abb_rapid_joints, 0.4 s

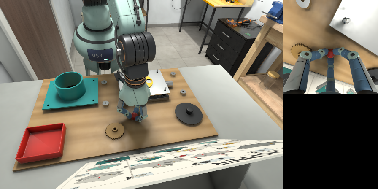R joints -13 45 75 -3 52 -78, 577 141 26, 1 0 -100, -5 100 0, 15, tips 0 -16 145, 13 7 145, -14 8 146. Torso joints 273. Base. Camera 915 94 470, -69 14 -71, 15 99 5
MoveAbsJ [-13.4,44.5,74.9,-2.7,52.4,-77.8], vmax, fine, tool0;
g_MoveTo 15.1;
Set_thumb [0.0,-15.9,145.1];
Set_index [12.7,7.2,145.5];
Set_middle [-14.1,7.8,145.7];
Set_torso [272.6];
Set_base [0.0,0.0,0.0];

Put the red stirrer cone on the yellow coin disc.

MoveAbsJ [-13.5,43.2,75.1,-2.7,53.5,-77.8], vmax, fine, tool0;
g_MoveTo 18.8;
Set_thumb [0.0,10.2,129.1];
Set_index [-18.4,-10.7,119.4];
Set_middle [18.9,-11.2,118.7];
